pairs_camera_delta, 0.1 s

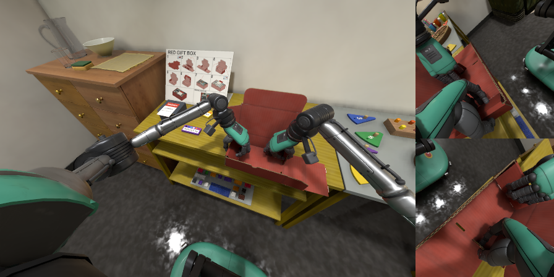R 300 69 532, 59 51 63, -77 11 63, 25, tips 16 41 124, 21 56 124, 3 105 125, -12 107 122, -28 104 102. L 103 52 564, -8 62 78, -91 -36 19, 33, tips 16 -23 123, 22 -68 124, 4 -75 125, -12 -71 121, -28 -72 109. Base. Camera 1223, -8 -67 -74

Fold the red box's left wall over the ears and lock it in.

R: position x=+6 y=+7 z=+9 rotation rx=-1.8 ry=+1.2 rz=-1.2 grip=-15 thumb thumb_x=-1 thumb_y=+22 thumb_z=-9 index index_x=-1 index_y=-8 index_z=-3 middle middle_x=+3 middle_y=+5 middle_z=+0 ring ring_x=+0 ring_y=+0 ring_z=+0 little little_x=+0 little_y=-1 little_z=+0 | L: position x=+1 y=+2 z=+7 rotation rx=+3.7 ry=-6.1 rz=+5.1 grip=-18 thumb thumb_x=-2 thumb_y=-9 thumb_z=-1 index index_x=-1 index_y=+2 index_z=+1 middle middle_x=+0 middle_y=+1 middle_z=+0 ring ring_x=+0 ring_y=+0 ring_z=+0 little little_x=+0 little_y=+1 little_z=+0 | base forward=+0 left=+0 turn_left=+0.0
